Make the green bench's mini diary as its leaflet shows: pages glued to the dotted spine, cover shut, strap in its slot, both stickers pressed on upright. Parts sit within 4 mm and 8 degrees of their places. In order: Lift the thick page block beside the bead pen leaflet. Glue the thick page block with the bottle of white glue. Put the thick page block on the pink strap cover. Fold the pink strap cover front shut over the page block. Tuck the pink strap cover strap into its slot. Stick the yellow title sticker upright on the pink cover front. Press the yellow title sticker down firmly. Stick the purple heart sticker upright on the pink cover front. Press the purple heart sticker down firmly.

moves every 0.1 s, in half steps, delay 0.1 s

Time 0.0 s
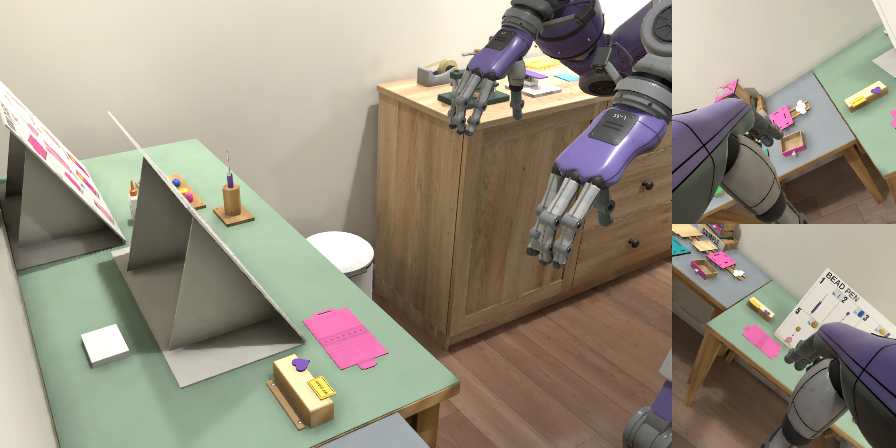C528 R563587496500600500420500441096t515488623i521606624m504606625r487607622e627580552 L567587405500600500580500559096t515512623i521394624m504394625r487393622e639550365

hold
B501500497
B504499490
B508497480
B512496469
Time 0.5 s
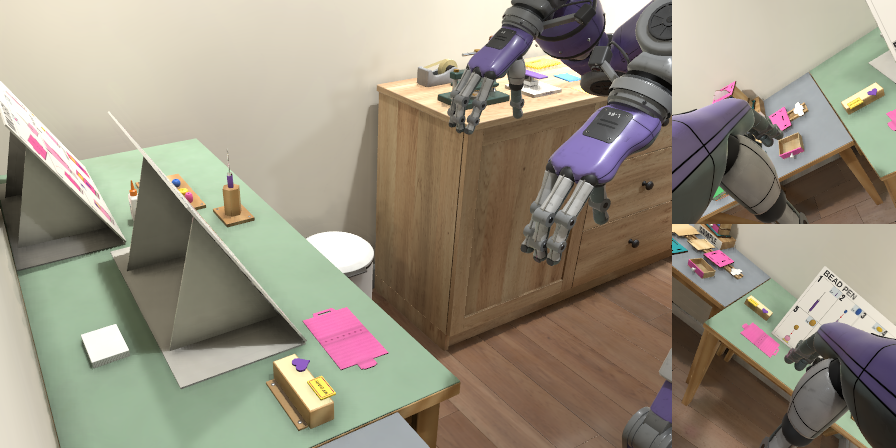C528 R563586498500600500418500442096t515488623i521606624m504606625r487607622e628580553 L565587407500600500582500558096t515512623i521394624m504394625r487393622e637550365

B515495460
B519493451
B522492444
B524491437
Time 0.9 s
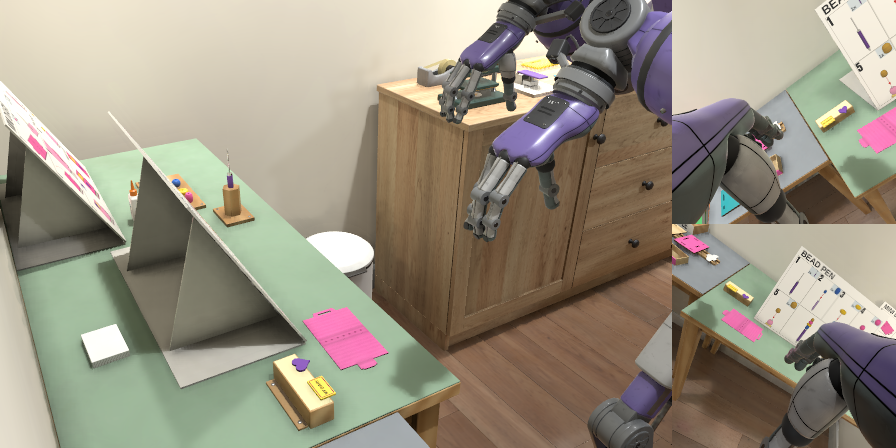C528 R562586510500600500411500453096t515488623i521606624m504606625r487607622e632580556 L551587420500600500589500547096t515512623i521394624m504394625r487393622e619550368

B526490431
B528489427
B529488422
B530488421
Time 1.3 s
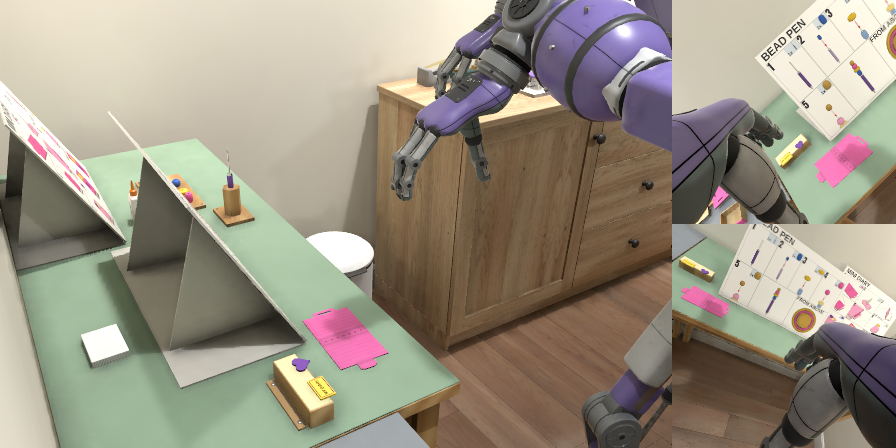C528 R563586531500600500404500474096t515488623i521606624m504606625r487607622e642580560 L533587445500600500596500526096t515512623i521394624m504394625r487393622e590550379

B529489423
B529489424
B528489425
B527489428
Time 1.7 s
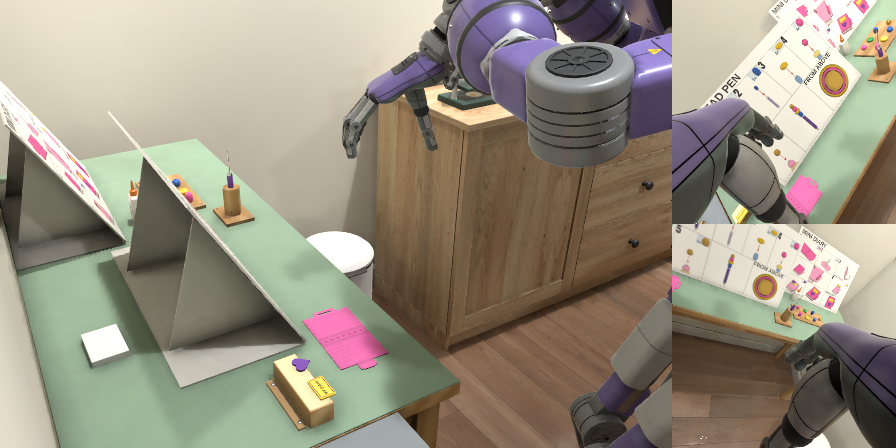C528 R570586552500600500400500497096t515488623i521606624m504606625r487607622e653580562 L520587476500600500600500503096t515512623i521394624m504394625r487393622e560550399

B525490434
B523492440
B520493446
B517494456
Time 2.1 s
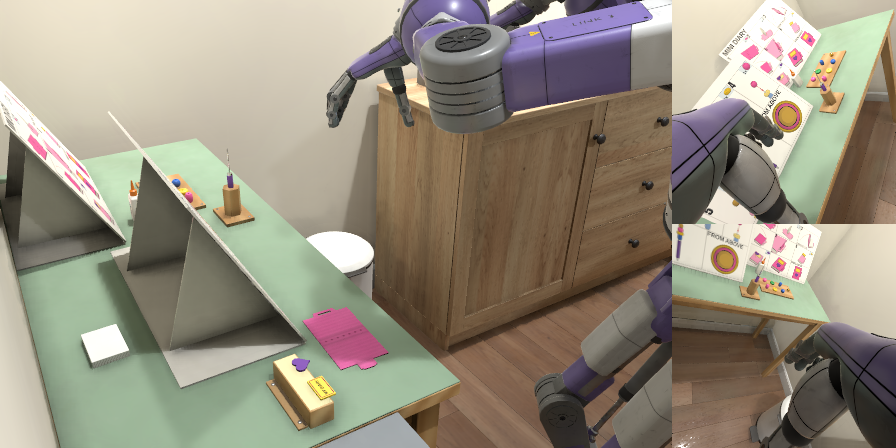C528 R579587569500600500401500517096t515488623i521606624m504606625r487607622e663580561 L515587504500600500598500483096t515512623i521394624m504394625r487393622e538550422

B514495464
B510497474
B506498484
B502499493
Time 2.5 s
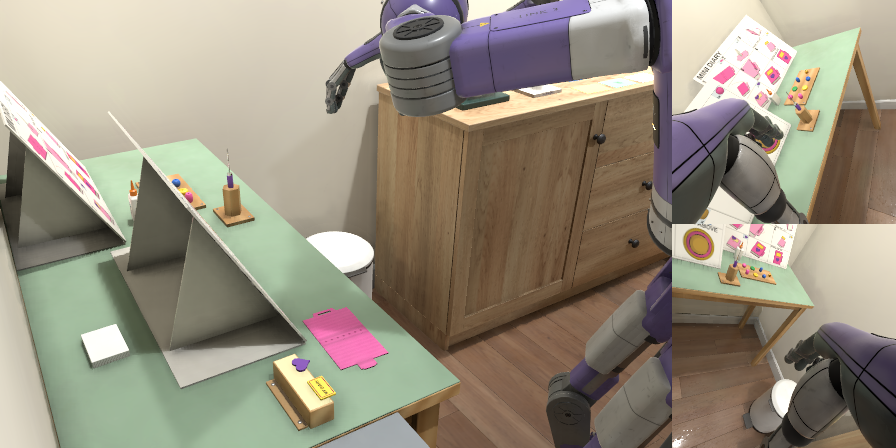C528 R585587576500600500404500527096t515488623i521606624m504606625r487607622e668580560 L515587518500600500596500473096t515512623i521394624m504394625r487393622e528550436

hold
hold
hold
hold
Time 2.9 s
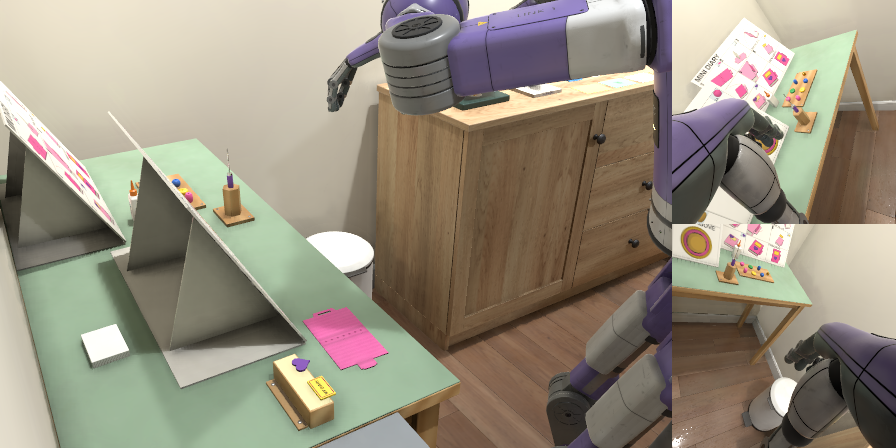C528 R586586576500600500404500528096t515488623i521606624m504606625r487607622e669580560 L516587518500600500596500472096t515512623i521394624m504394625r487393622e527550437

hold
R500508500 L500510500e501522503
R500520500499500497500e503512499 L500524500499500497500e502552507
R500532500e504520501 L502538501e499574510
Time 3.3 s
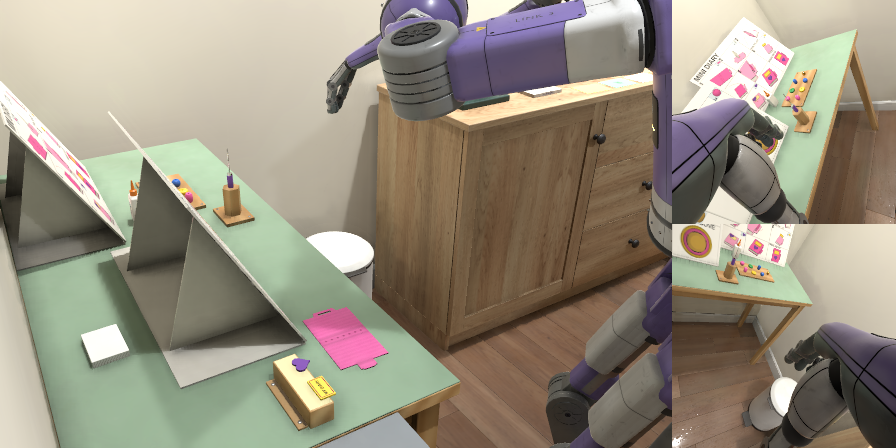C528 R585588576500600500404500528096t515488623i521606624m504606625r487607622e669580560 L515589518500600500596500472096t515512623i521394624m504394625r487393622e528551437

R501542503499500497500e506526500 L502540501e496582511
R504564501498500493500e505532498 L500546500500500500500e499588510
R504582499498500489500e506536494 L500552500e503588510
R504576499497500490500e503536497 L500548500e501576509
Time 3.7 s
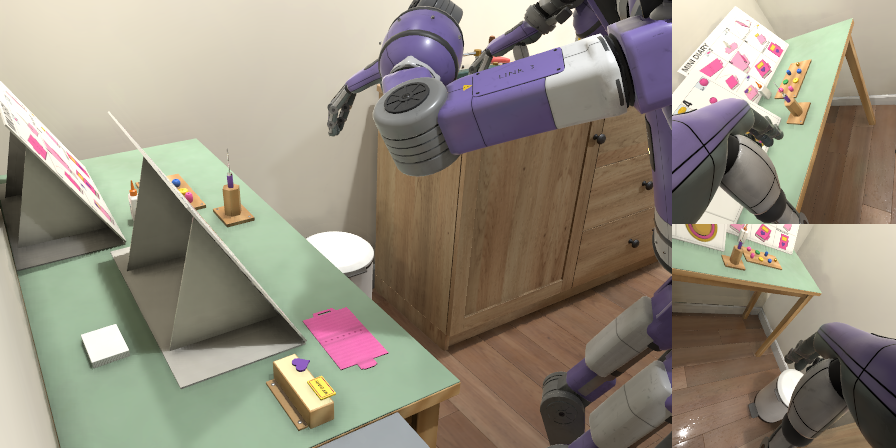C528 R586601577505600498404506528096t515488623i521606624m504606625r487607622e670586560 L516599518502600500596498472096t515512623i521394624m504394625r487393622e527569439

R504560499496500492500e500534500 L500536500e499566510
R505556498498500493500e499534502 L500536500e500562511
R505556498498500493500e499534502 L500540500e500562511
R504554499498500493500e499534502 L500538500e501560509
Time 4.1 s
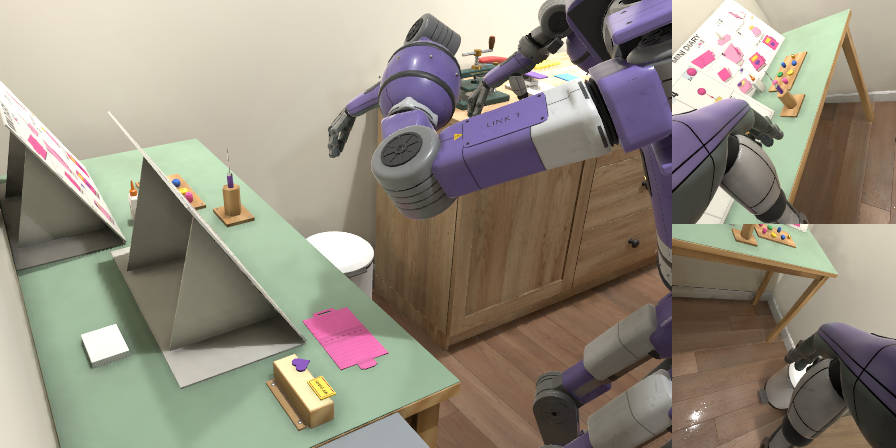C528 R587615576512599496405513527096t515488623i521606624m504606625r487607622e671594559 L516609518502600500596498472096t515512623i521394624m504394625r487393622e528586441

R504554499498500493500e500534500 L500538500e503562510
R504552499498500493500e500534500 L500540500e505560510
R504548499e500532500 L499538502499500502500e504556508
R504546499499500496500e502532501 L500536500e504554508
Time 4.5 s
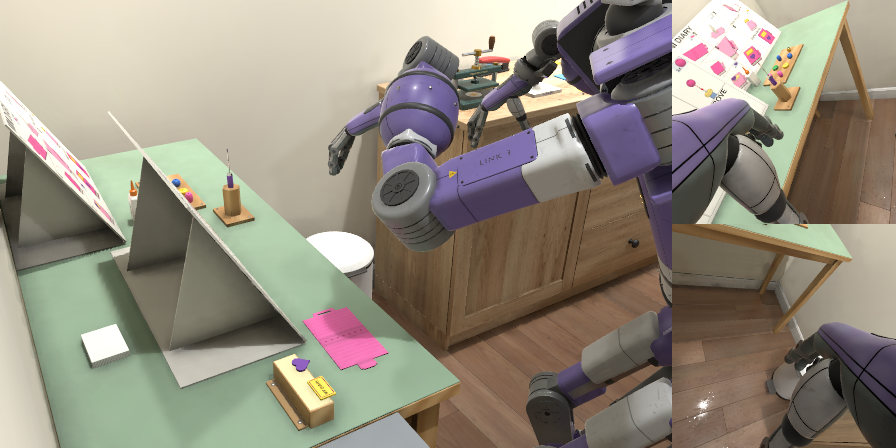C528 R589627576517598495405518527096t515488623i521606624m504606625r487607622e671601559 L516617518501600500596499472096t515512623i521394624m504394625r487393622e528599443

R505548498498500495500e500532500 L500538500e504554506
R503546497498500495500e500532500 L500540500e501548504
R503542499499500496500e499532502 L500538500e496538501
R502540501499500496500e499532502 L500536500e492534499
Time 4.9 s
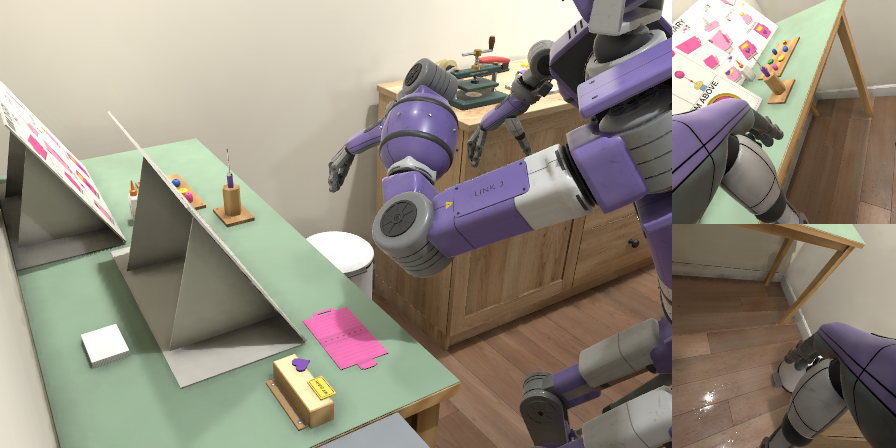C528 R590637575521598494406522527096t515488623i521606624m504606625r487607622e671608559 L515626518501600500596499472096t515512623i521394624m504394625r487393622e529610445

R503542499e500532500 L500536500e490532499
R503540499499500497500e500530500 L500534500e490532499
R503534499499500497500e499530504 L498530499502500501500e489530500
R502526501499500497500e496526505 L497522501e489524502
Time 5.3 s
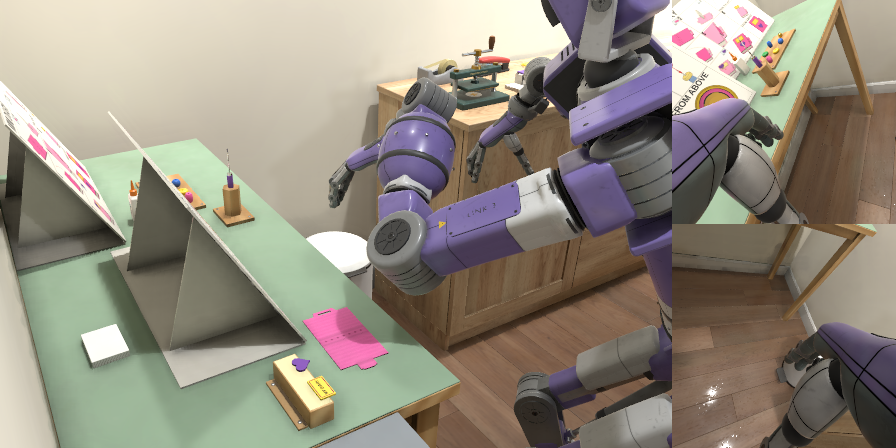C528 R590647575523597493407524527096t515488623i521606624m504606625r487607622e671617560 L515634518500600500596500472096t515512623i521394624m504394625r487393622e526619445

R500512500e497514503 L500510500
L502502501499500502500
hold
L500502500
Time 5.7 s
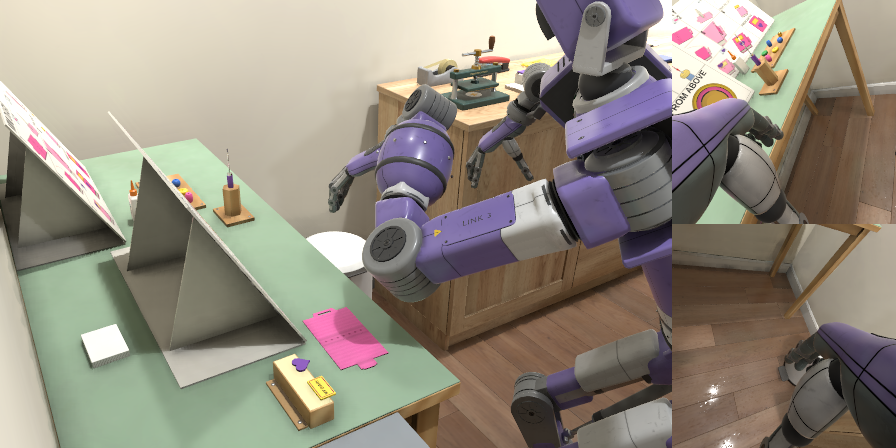C528 R590648575524597493407525527096t515488623i521606624m504606625r487607622e671619560 L515635518499600500596501472096t515512623i521394624m504394625r487393622e525621445

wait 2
Lm500502500
Li498500500m500519499r500511501
Li496500500m500544485r500542494
Li495500500m502555462r502564467
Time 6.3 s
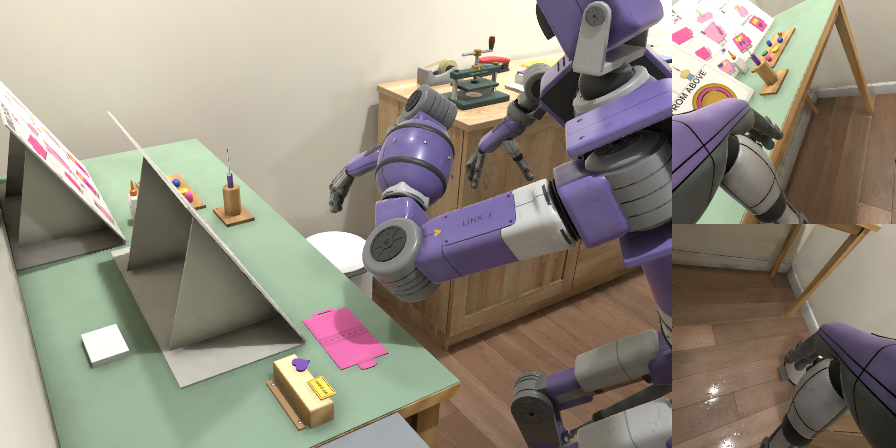C528 R590648575524597493407525527096t515488623i521606624m504606625r487607622e671619560 L515635518500600500596501472096t515512623i520394624m504406625r487400622e525621445

Lm502542456r503551448
Li498500500m502518469r502524455
Lr501503476
Lm500501494r500500492
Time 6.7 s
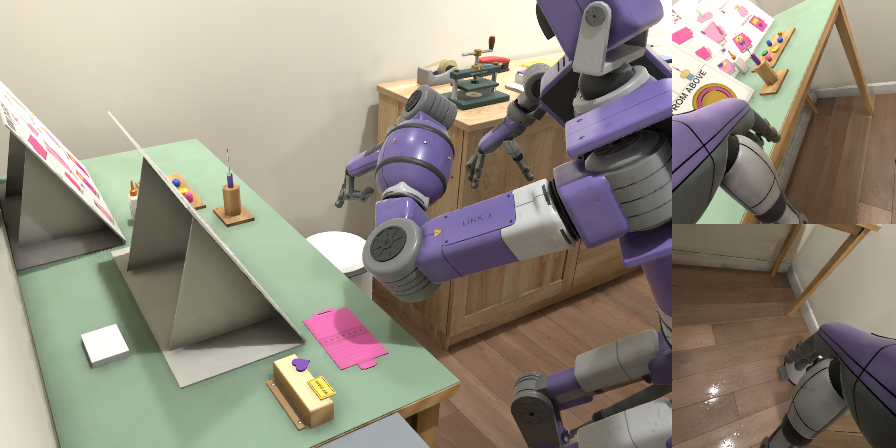C528 R590648575524597493407525527096t515488623i521606624m504606625r487607622e671619560 L515635518500600500596501472071t515512623i516395624m506456580r490460572e525621445

Li500501500m500500495r500500496
L504500489499500497500t500495501i500504501r500500498e486480486
L512498472496498492500i500504501e468458470
L520494448494496487500t500495501i500505501e459442454
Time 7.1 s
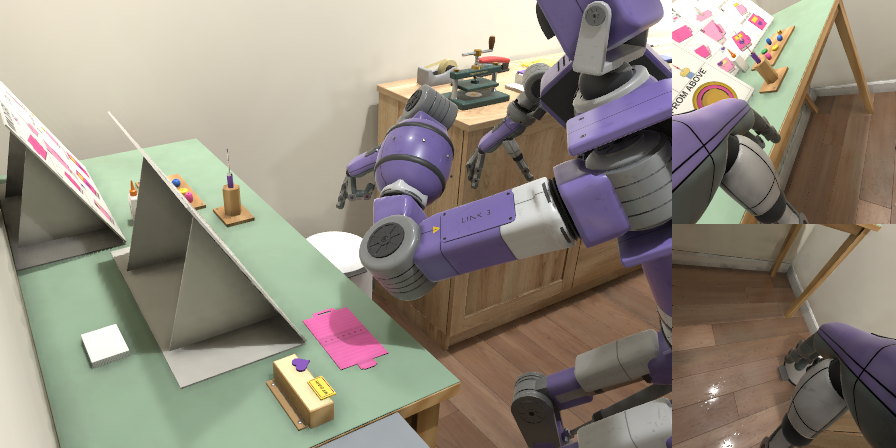C528 R590648575524597492407525527096t515488623i521606624m504606625r487607622e671619560 L516635517501600499596499473068t515510624i516397625m506456575r490460566e524619444

L530492426492494480500t500496501i500506501e460434439
R500500500 L531490411491492478500t500498500i500502500e468438429
L529490406491492478500e480452425
L522490402491492478500e486454414
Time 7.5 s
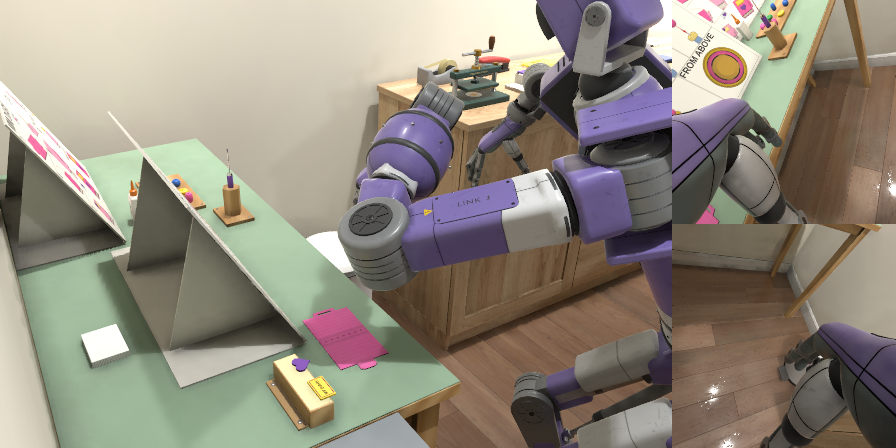C528 R590648575524597492407525527096t515488623i521606624m504606625r487607622e671619560 L523634500514599494596485478061t515505624i516402625m506456574r490460566e516606431

L513488396491490478500i499500500e491442399
L503486395494488481500e501434388
L495484394495488483500e515436380
L488484396499488485500e532458384
